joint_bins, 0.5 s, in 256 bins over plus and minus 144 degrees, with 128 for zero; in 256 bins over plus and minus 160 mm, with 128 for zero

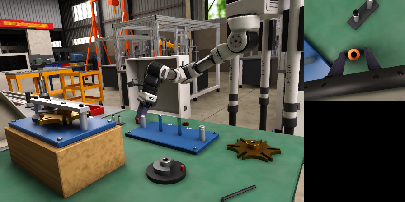R joints 81 63 -91 121 48 -86 -132, 716 -134 816, 41 -8 -91, -19 -98 0, 46. Torso joints 637. Base. Camera 1079 691 1091, -45 -87 -22, -88 47 -7

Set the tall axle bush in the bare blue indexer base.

128 128 128 128 128 128 128 0 128 128 128 128
